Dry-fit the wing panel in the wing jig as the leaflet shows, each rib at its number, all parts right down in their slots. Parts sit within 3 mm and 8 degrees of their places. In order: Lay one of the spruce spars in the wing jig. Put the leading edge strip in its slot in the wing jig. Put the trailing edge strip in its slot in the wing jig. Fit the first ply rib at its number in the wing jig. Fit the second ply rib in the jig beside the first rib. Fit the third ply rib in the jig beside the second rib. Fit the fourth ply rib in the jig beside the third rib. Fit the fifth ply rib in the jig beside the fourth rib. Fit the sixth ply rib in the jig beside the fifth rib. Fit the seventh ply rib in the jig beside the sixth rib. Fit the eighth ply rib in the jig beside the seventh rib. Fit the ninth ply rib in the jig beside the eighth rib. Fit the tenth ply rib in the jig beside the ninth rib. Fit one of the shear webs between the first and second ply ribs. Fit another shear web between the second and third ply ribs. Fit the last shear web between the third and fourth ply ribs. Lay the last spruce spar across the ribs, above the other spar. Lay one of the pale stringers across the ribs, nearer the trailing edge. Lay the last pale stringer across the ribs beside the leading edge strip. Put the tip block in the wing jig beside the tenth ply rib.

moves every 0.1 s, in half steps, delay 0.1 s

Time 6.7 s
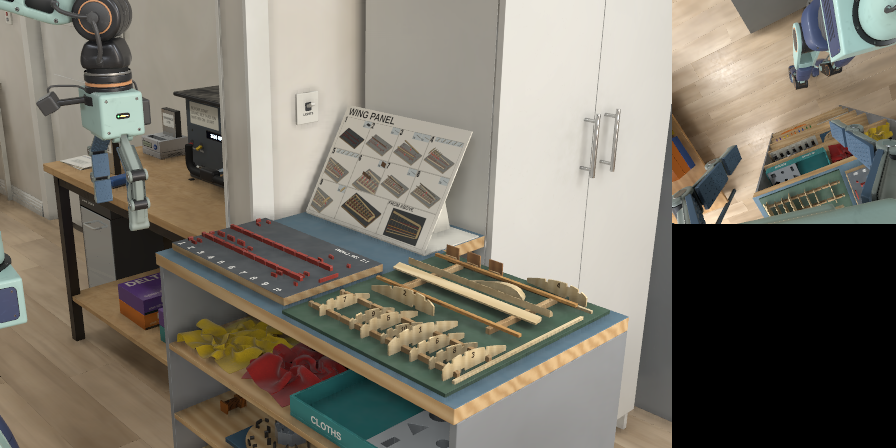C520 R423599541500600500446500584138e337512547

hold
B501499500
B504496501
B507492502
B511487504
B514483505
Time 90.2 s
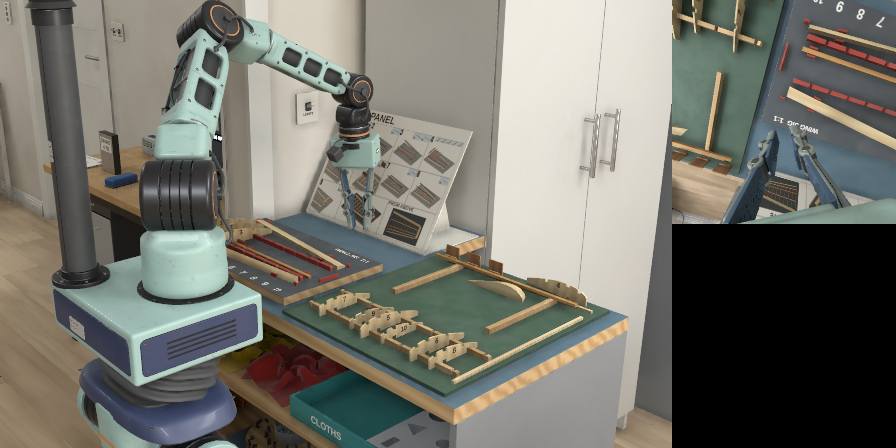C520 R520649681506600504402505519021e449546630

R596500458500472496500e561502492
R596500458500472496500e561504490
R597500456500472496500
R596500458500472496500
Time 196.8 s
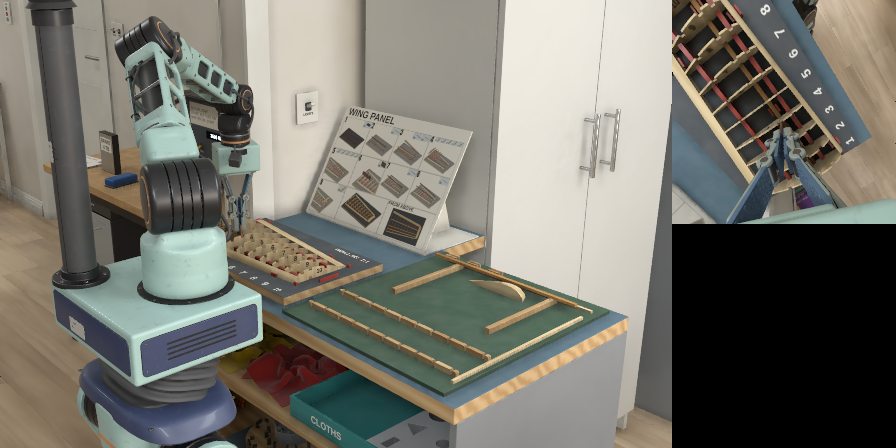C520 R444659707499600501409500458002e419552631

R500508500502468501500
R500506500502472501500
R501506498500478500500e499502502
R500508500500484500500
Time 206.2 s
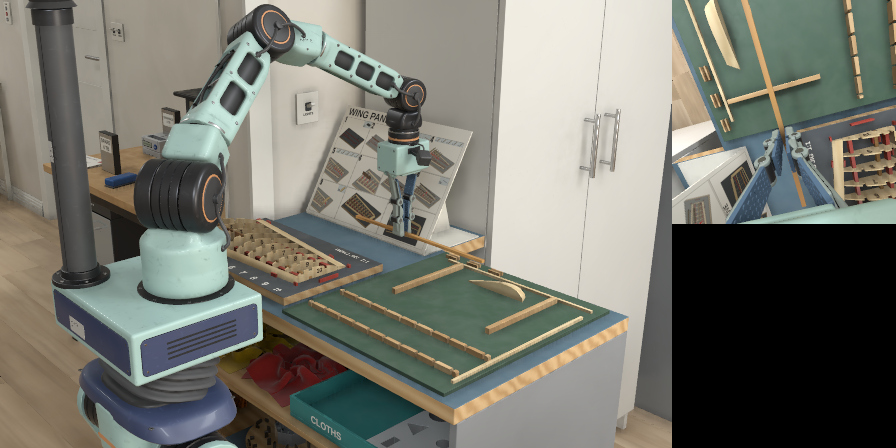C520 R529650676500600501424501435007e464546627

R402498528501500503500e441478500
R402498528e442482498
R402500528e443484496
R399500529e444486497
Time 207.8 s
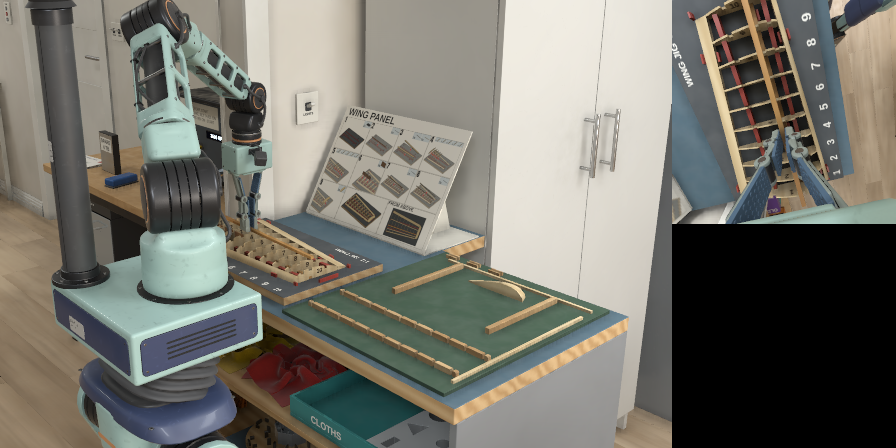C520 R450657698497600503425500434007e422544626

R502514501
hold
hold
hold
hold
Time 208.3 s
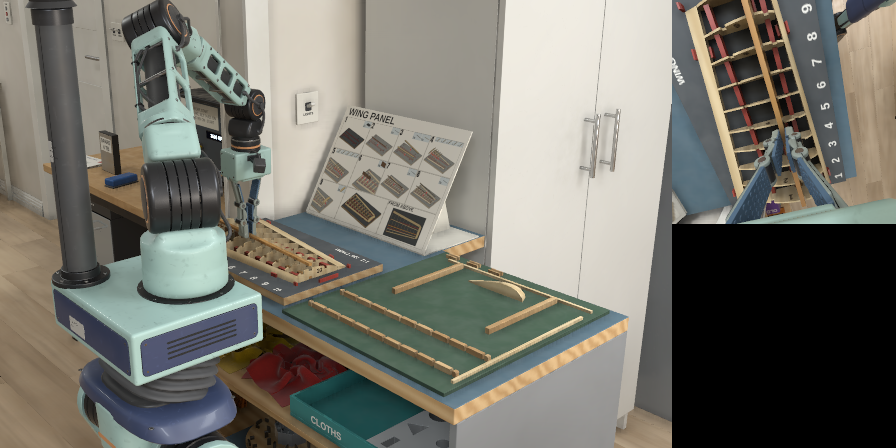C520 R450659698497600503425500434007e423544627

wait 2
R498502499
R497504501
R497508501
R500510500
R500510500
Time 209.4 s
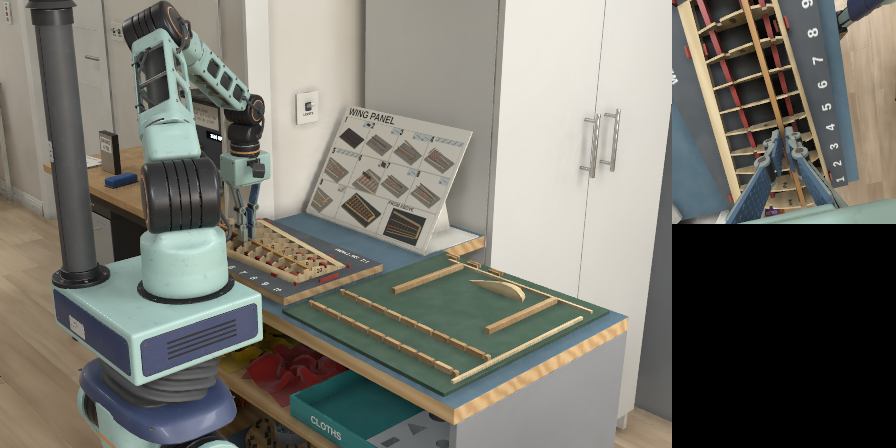C520 R450661698497600503425500434007e423545628

hold
hold
R500500500500500500515
R500500500500500500510
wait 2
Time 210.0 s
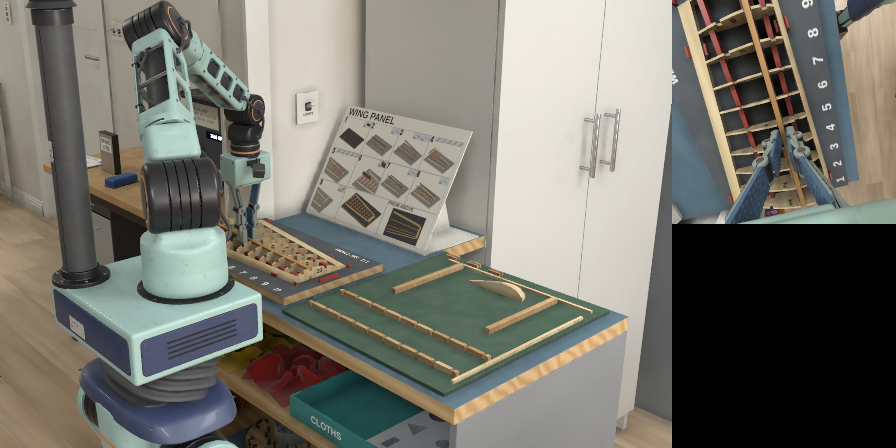C520 R450661698497600503425500434017e423545628

hold
hold
R500490500
R501476498
R508456497
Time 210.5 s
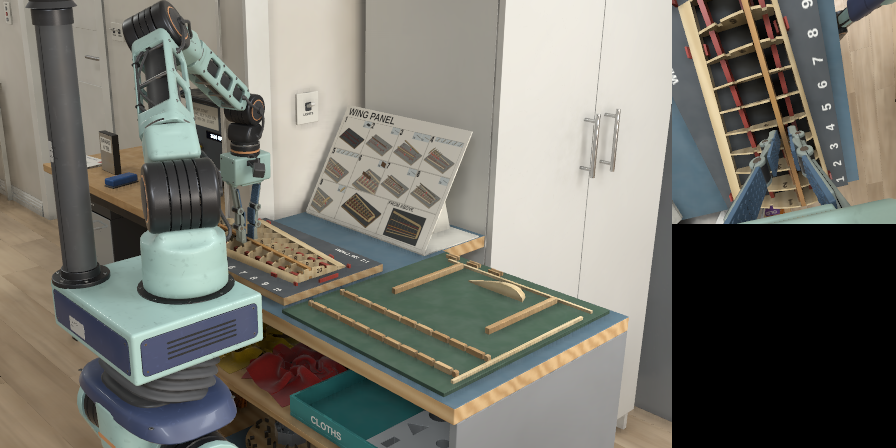C520 R450660698497600503425500434017e423544627

R520444494
R554454483
R585472472e534482493
R603488467498500499500
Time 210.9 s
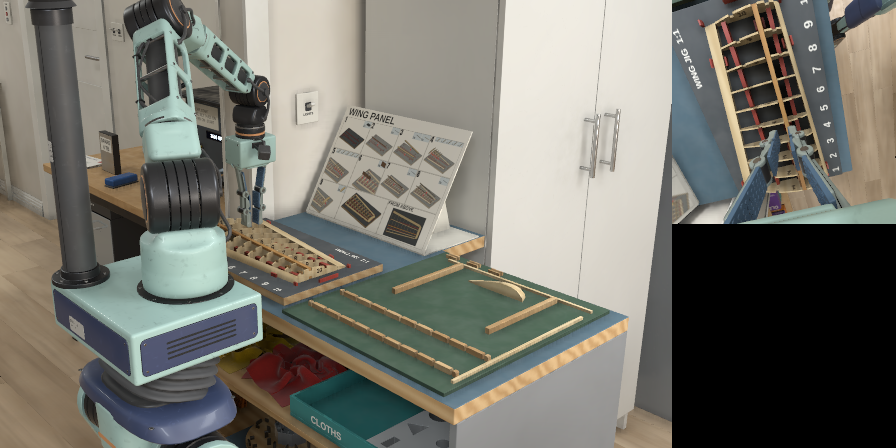C520 R458650696497600503425500434017e428539623

R603496467
R603498467
R603498467501500498500
R600500468e544504505
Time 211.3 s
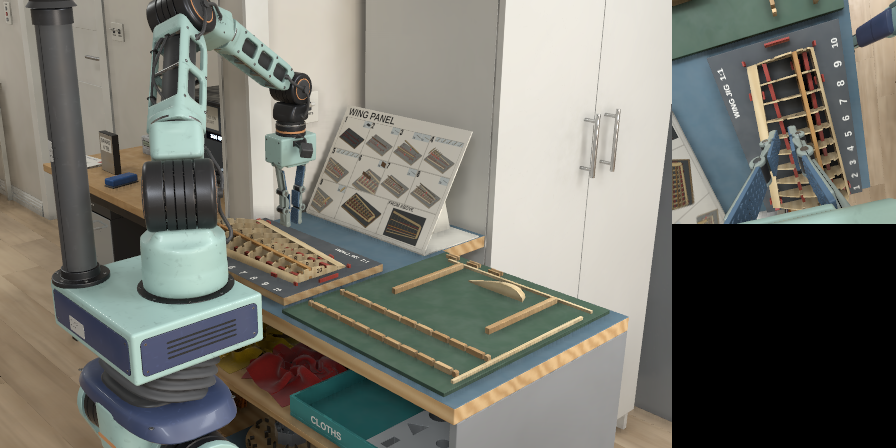C520 R484649688498600503425500434017e439537624

R598502468
R600502468499500497500
R603500467
R598500468
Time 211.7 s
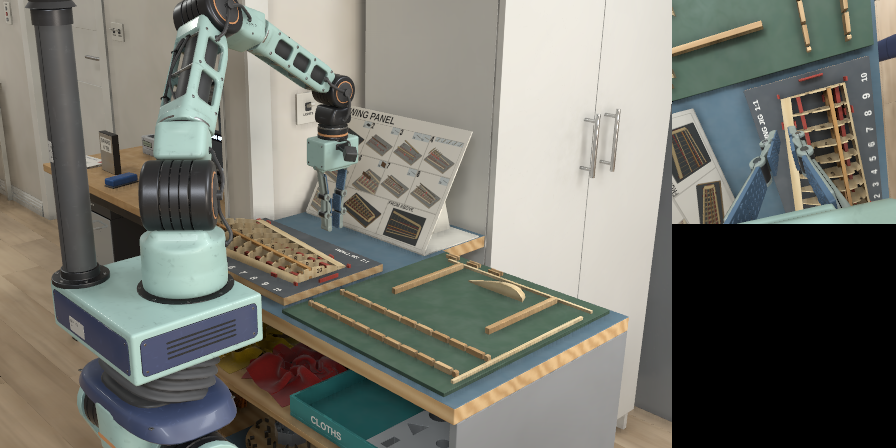C520 R506649681499600503425501434017e451539624

R601500467499500497500e553516504
R601500467e553520504
R600500468e556522501
R603500467
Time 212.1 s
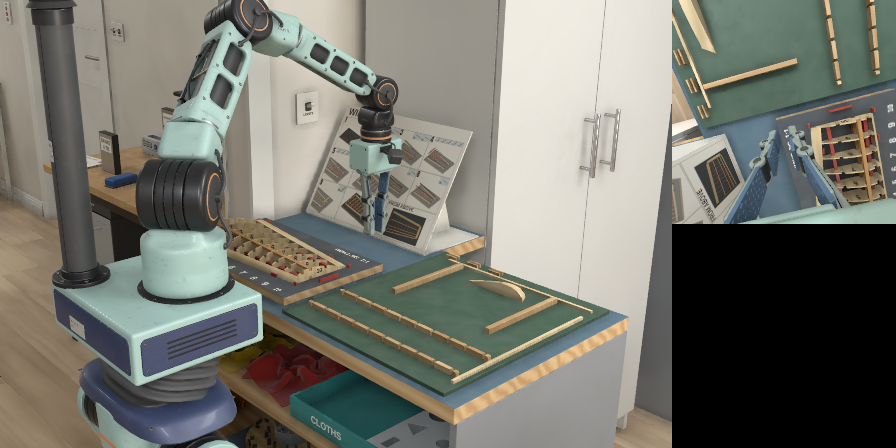C520 R528649673500600502425501434017e464543625

R600500468
R603500467
R603500467499500497500
R600502468
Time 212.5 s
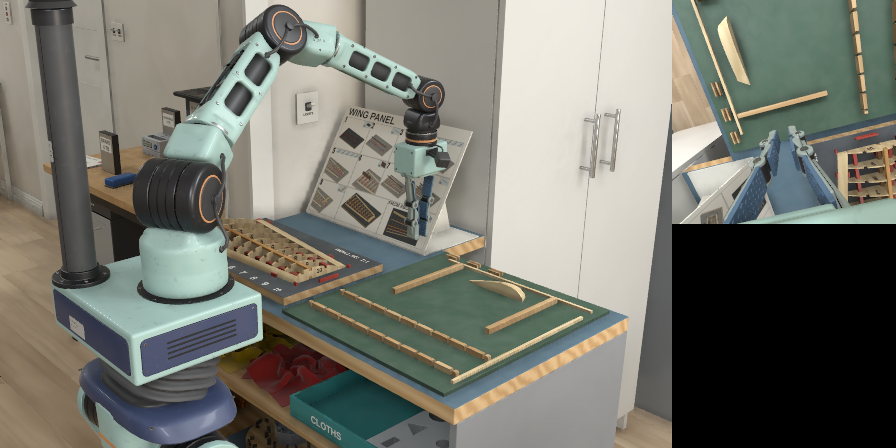C520 R548649667500600502425501434017e479550623

R600502468502500496500e565544488
R603500467
R600502468
R602506469
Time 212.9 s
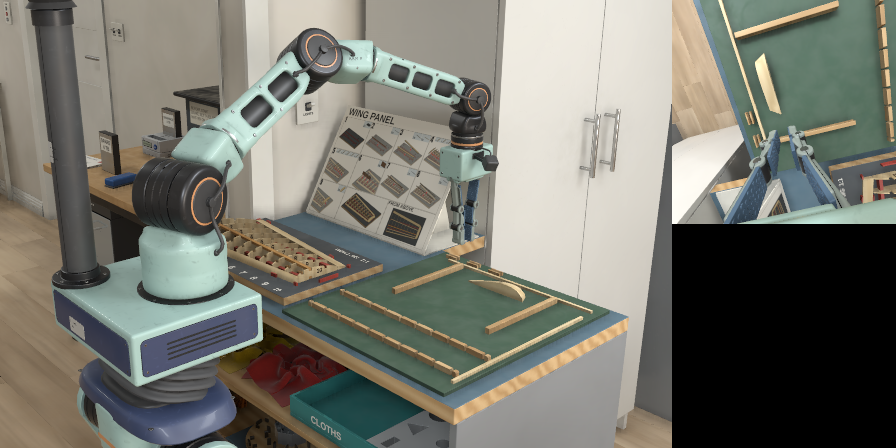C520 R571649660501600502425502434017e496562619

R596514471
R577530475501502498500
R550542485
R524538495
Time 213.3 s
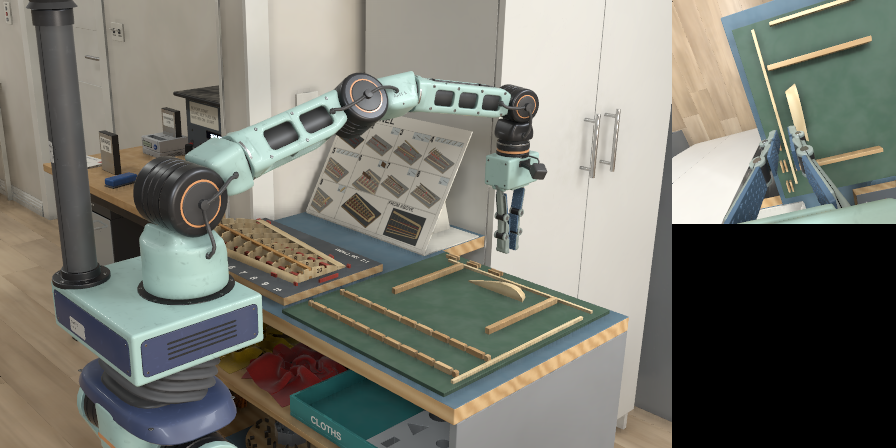C520 R590655654501600501425502434017e513581610

R509528500
R501514503
hold
hold
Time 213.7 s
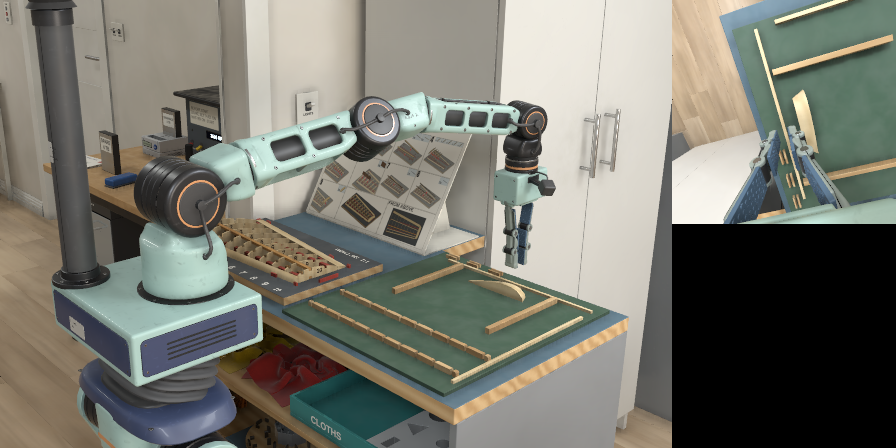C520 R591659654502600502424503435017e513584609

hold
hold
R502514501
R502530501
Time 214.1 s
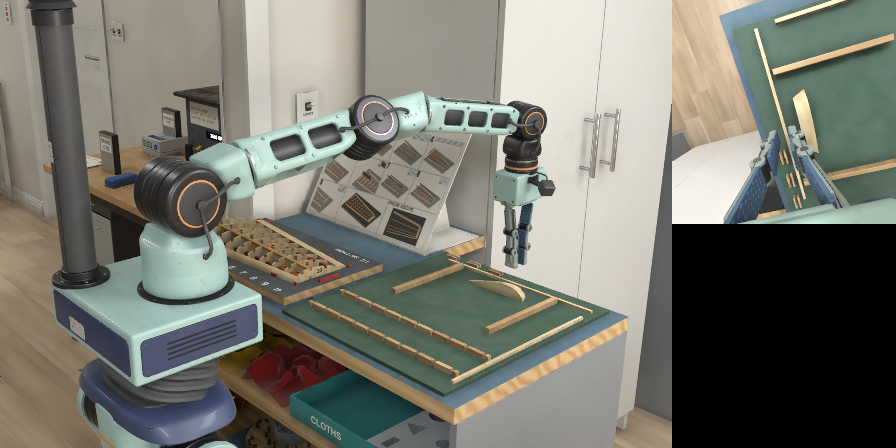C520 R591660654502600502424503434017e513584609

R502544501
R500548500
R500538500
R499522502
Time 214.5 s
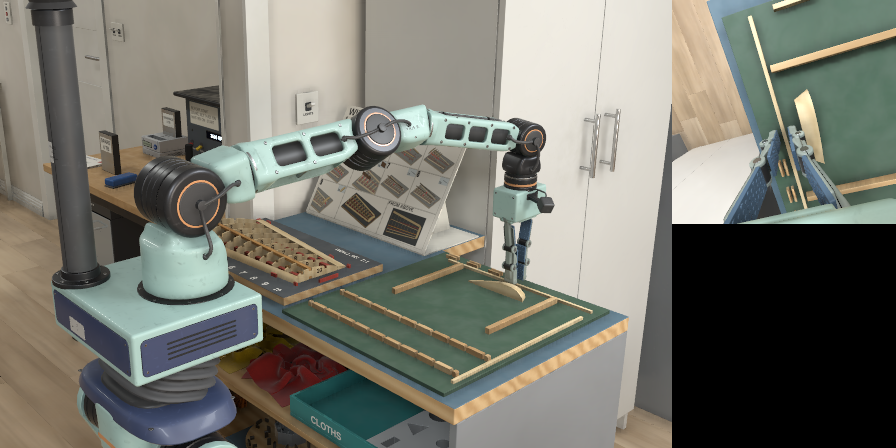C520 R591669654502600502424503435017e514589610

R500508500
hold
R500502500500500500483
hold
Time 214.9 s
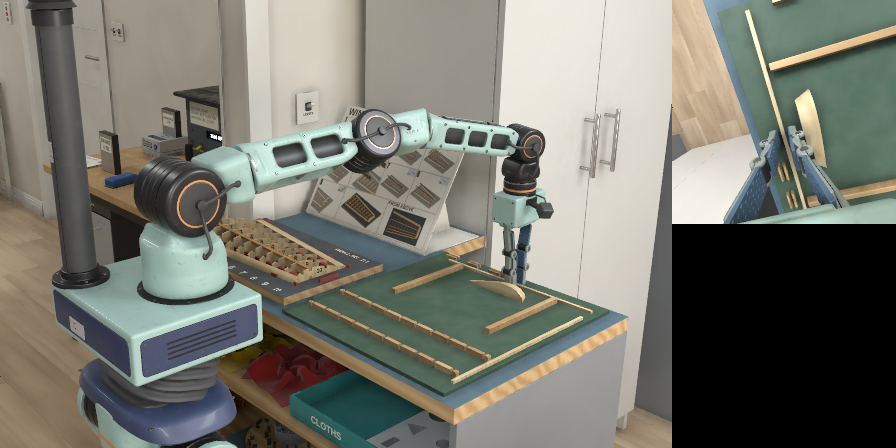C520 R591670654502600502424503435012e514590610

hold
hold
R502496501
R502482501
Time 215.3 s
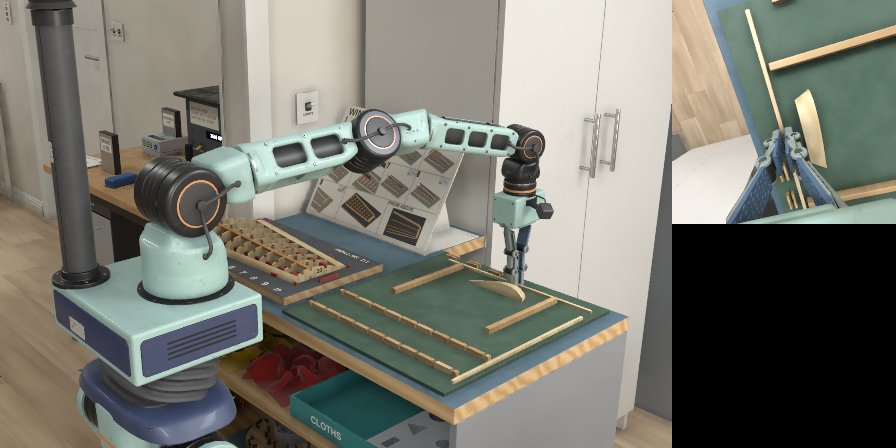C520 R591670654502600502424503435005e514590609

R500466500
R500446500
R500436500
R499448497
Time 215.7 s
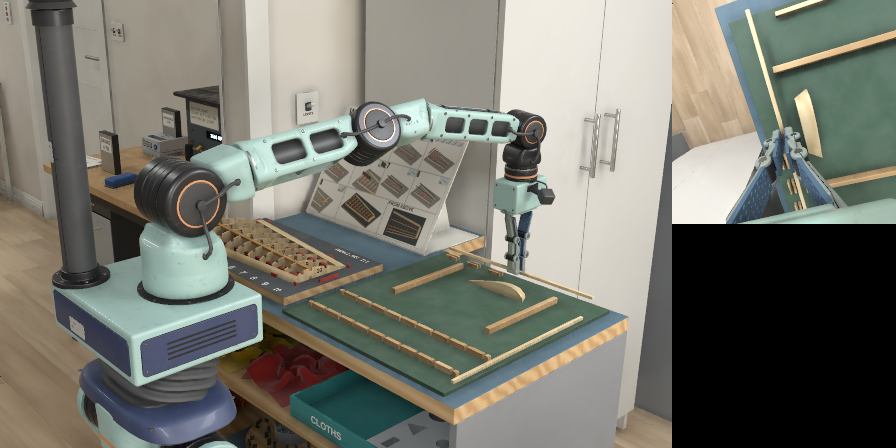C520 R592658654502600502424503435005e514585609

R498468499
R500486500
hold
hold
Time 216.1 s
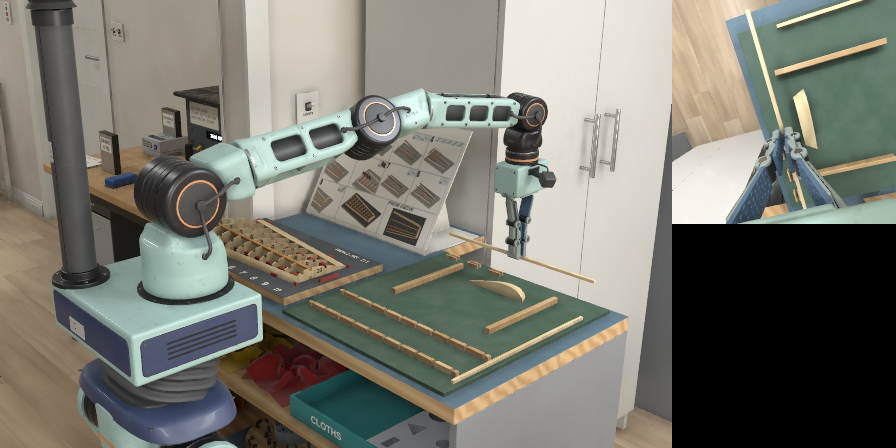C520 R591655654502600502424503435005e514584608

hold
R489488504
R476476509
R449472521e439422543
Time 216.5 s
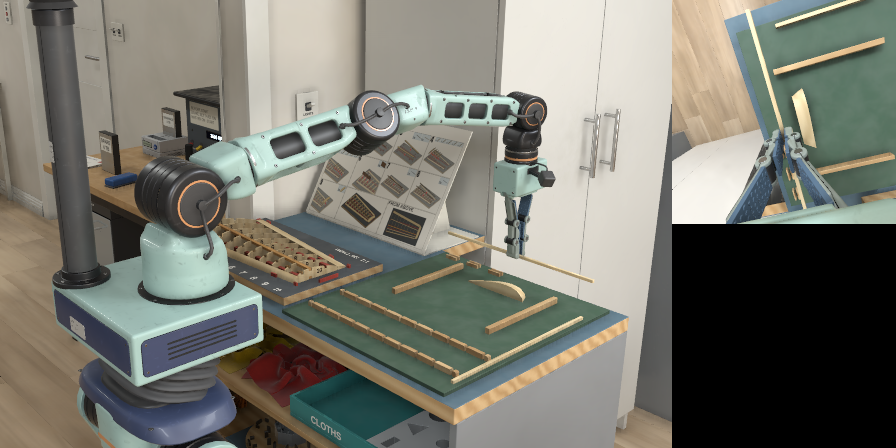C520 R589652655502600502425503434005e511578611

R421480528e416412554
R406488532
R401494534
R400498536499502502500
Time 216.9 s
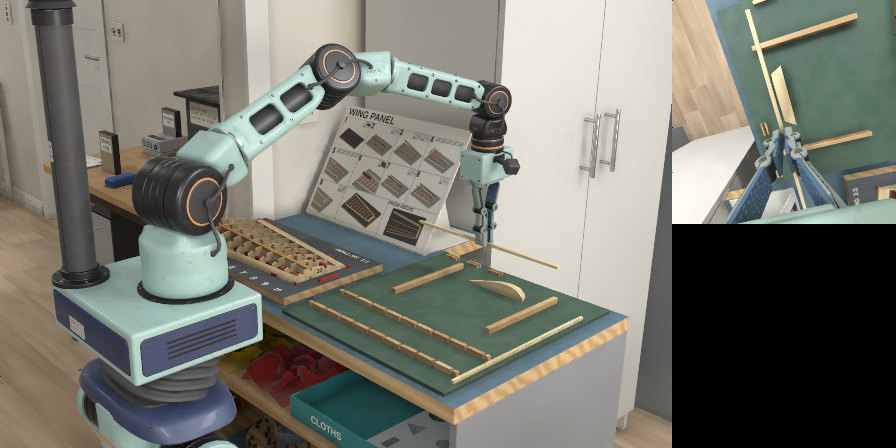C520 R570650662503600503425504434005e492559621

R403500535
R400500536
R400498536499502502500e428468518
R403498535e431474517
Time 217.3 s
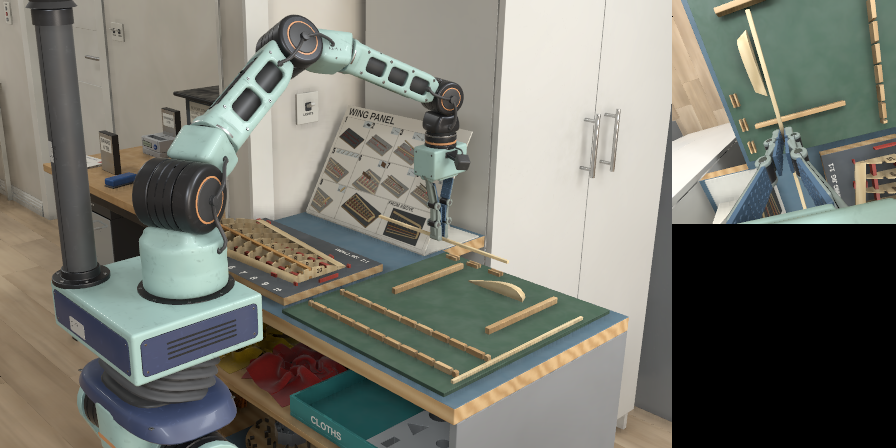C520 R548649670502600503423503436005e476550625

R403500535e435476512
R403500535499502502500e439478508
R402500537e440480506
R400500536501502503500e441482504
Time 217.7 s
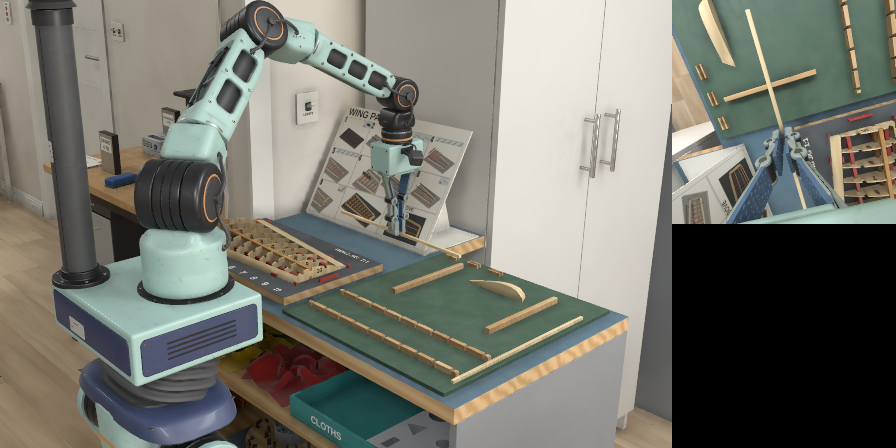C520 R523650679501600503423503437005e461544627

R405500536e444486503
R403500535e446490502
R402500537499502502500e446492502
R399498538e447494500
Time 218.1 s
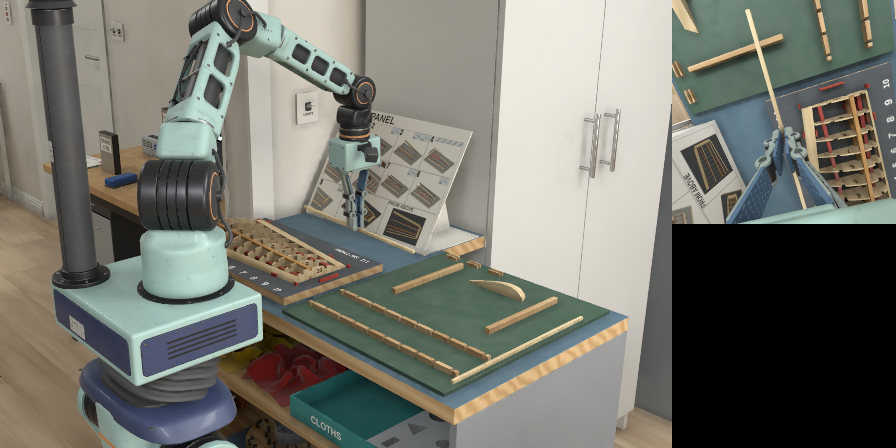C520 R504650685501600503422502438005e449542627

R402500537e447498500
R405502536e449502501
R402504537501502503500e451502502
R402508537e453506503
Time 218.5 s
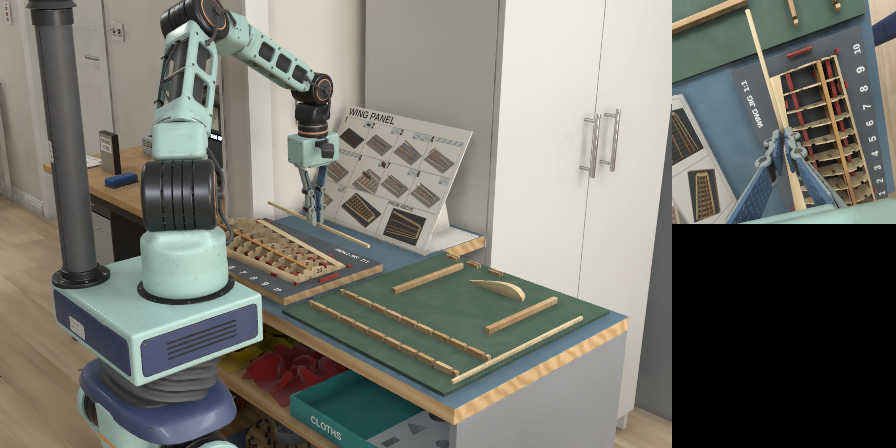C520 R480650695500600503421502439005e437541627

R408516533
R431532526
R458546516
R484544506
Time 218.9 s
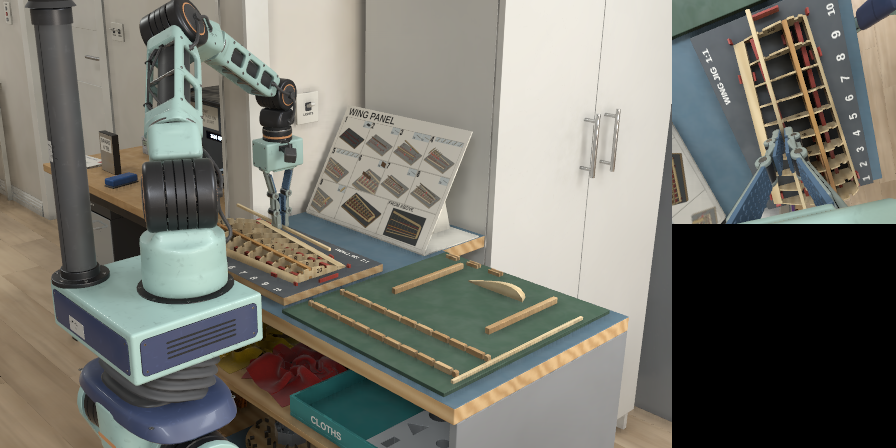C520 R466658699500600503421502439005e430546629

R497528501
R500512500
R500504500
hold
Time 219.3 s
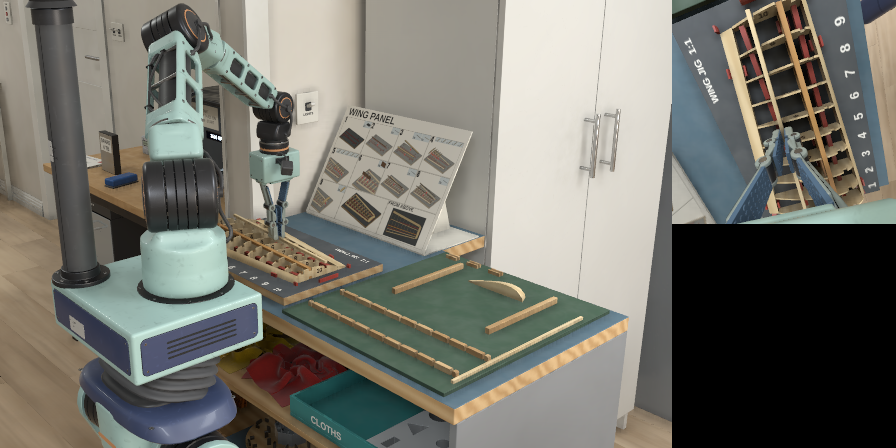C520 R466661699499600503421502439005e430547630

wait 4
R499500502
R498504504
R499508502
R500510500
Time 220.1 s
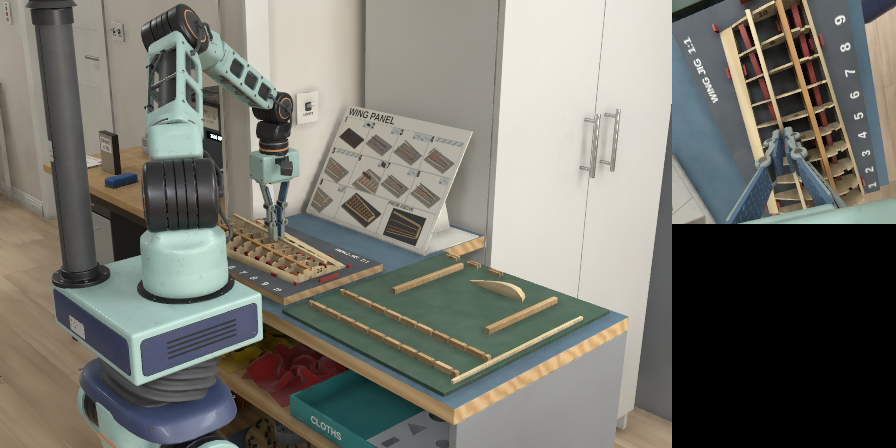C520 R466661700499600503421502439005e430548631

R498510499
R498510499
R500508500
hold
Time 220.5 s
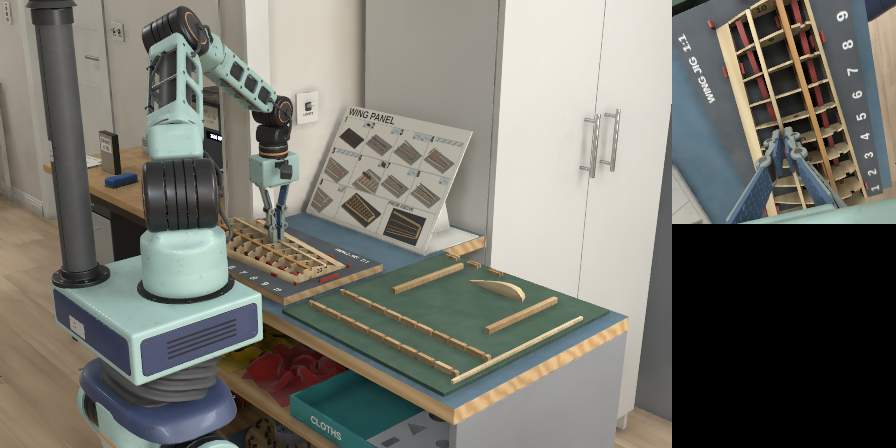C520 R466663700499600503421502439005e430548631

hold
hold
hold
R500500500500500500514
R500500500500500500509
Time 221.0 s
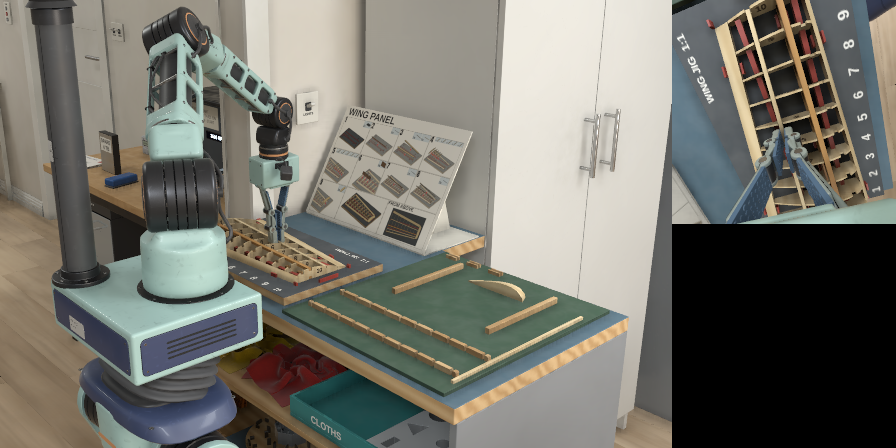C520 R466663700499600503421502439006e430549631

hold
hold
hold
hold
R500490500
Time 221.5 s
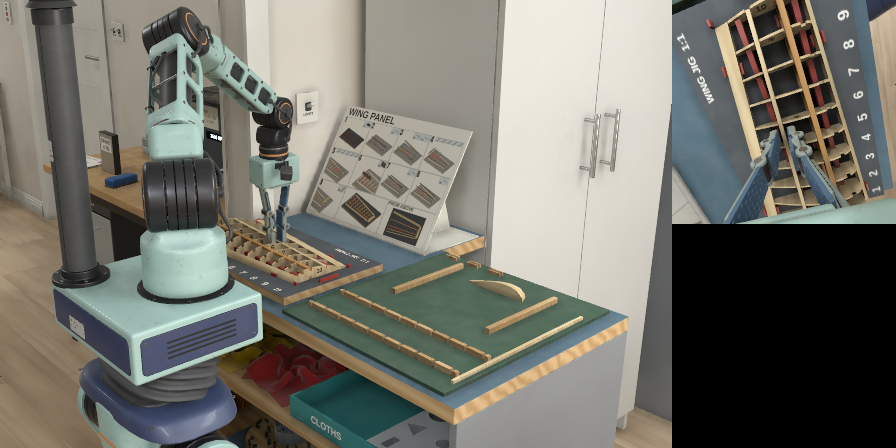C520 R466663700499600503421502439015e430548631

R500474500
R504452495500502500500e493480486
R513438486500506500500
R537448462500512500500
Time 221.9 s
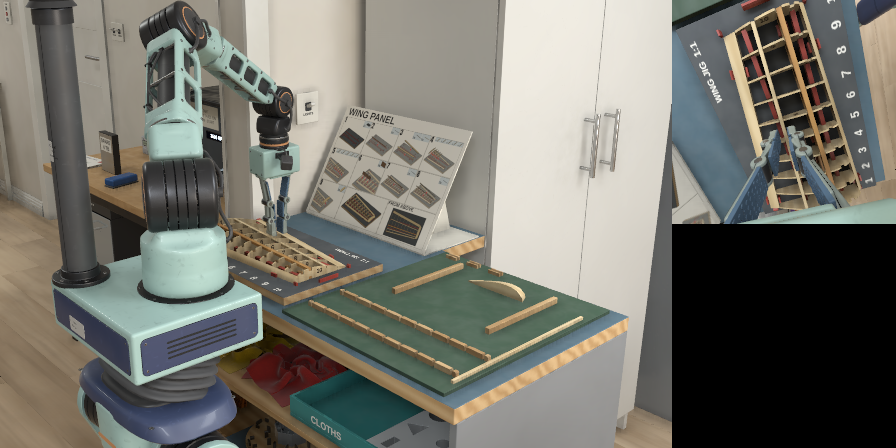C520 R467654698499600504420502440015e429544628

R563468438498518499504
R575484426497520501500e524468476
R577494423499524502500e525474478
R575498422499526502497e528478482
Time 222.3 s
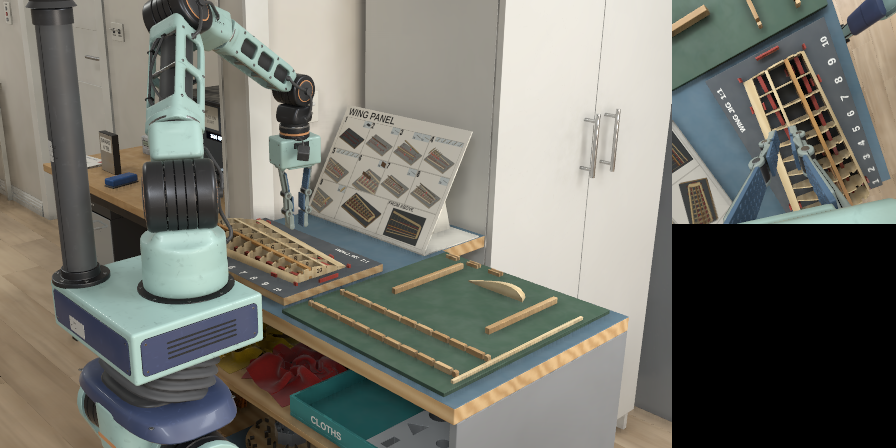C520 R482649683499600504411501454019e435536622

R575500422497526501500e529482485
R576500425498528499500e530484487
R576500425498530499500e531488490
R574500424497532501500e533492491
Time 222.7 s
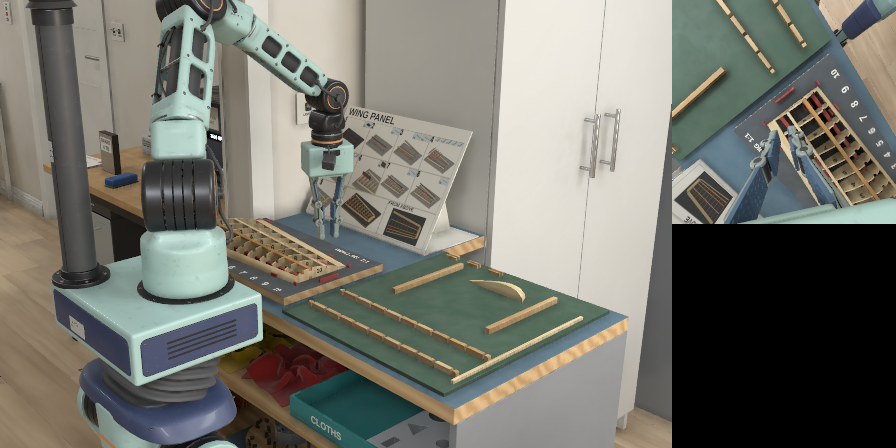C520 R501649664500600503403500477016e442532619

R574500424497532501500e534494493
R577500423498532499500e536496494
R574500424498532499500e537500495
R574500424498534499500e541504497
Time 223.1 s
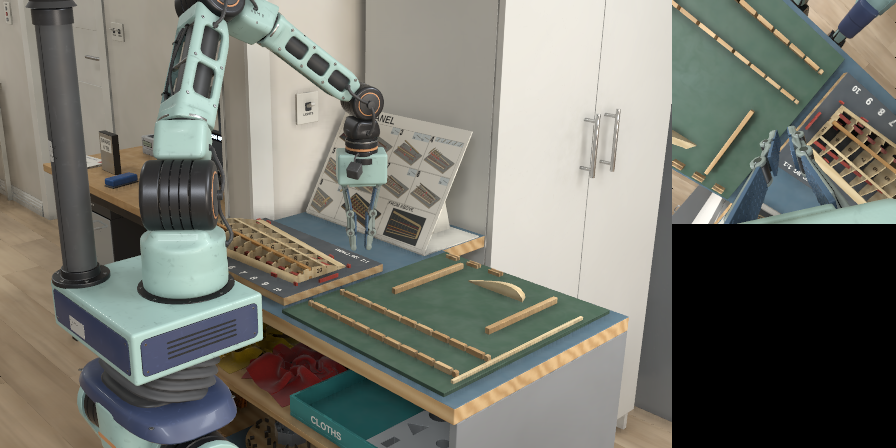C520 R516649649500600502400500499016e450531617

R574500424498534499500e543506497
R576498425500534500500e547508499
R577498423500534500500e550512501
R576500425498532499500
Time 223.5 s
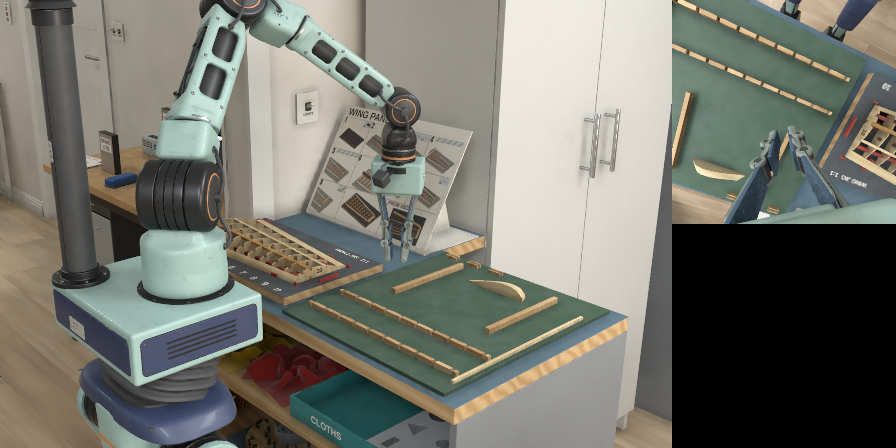C520 R533649632500600502403499525016e461533616

R577502421498532499500
R575500422498532499500
R577500423498530499500e559524496
R573500426500530500500e560528494
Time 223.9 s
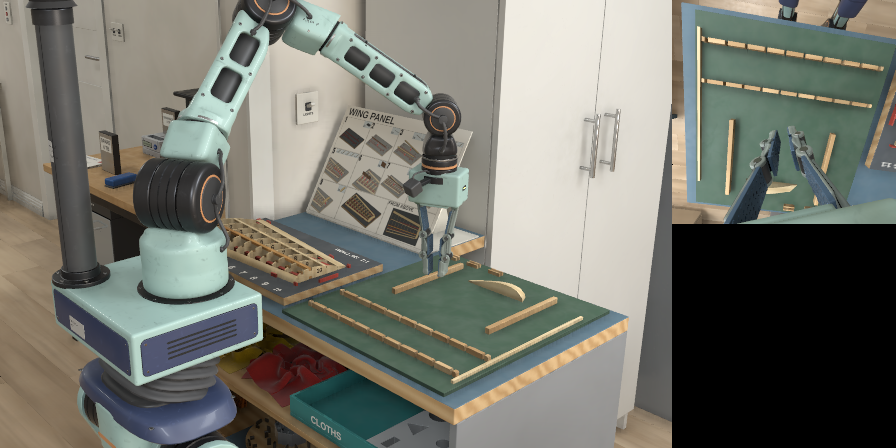C520 R550649615500600501412499547016e474537615

R577500423500530500500e565528488
R576500425498526499500e565528483
R577502421498526499500e567530478
R574506424501524498500e567534473
